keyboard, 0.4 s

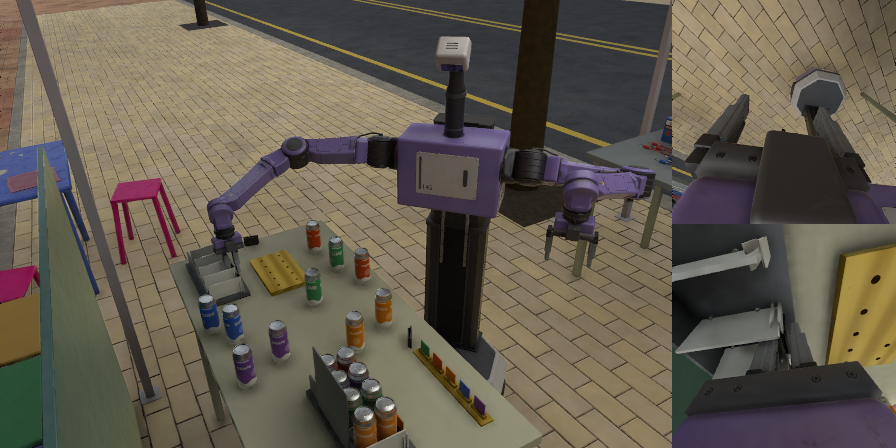R -408 1011 1509, 9 98 -18, 89 0 45, 21. L 578 826 1212, 0 100 0, -92 0 40, 94. Base. Camera 1057, -3 49 87, 100 6 0

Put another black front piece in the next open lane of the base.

R> r36
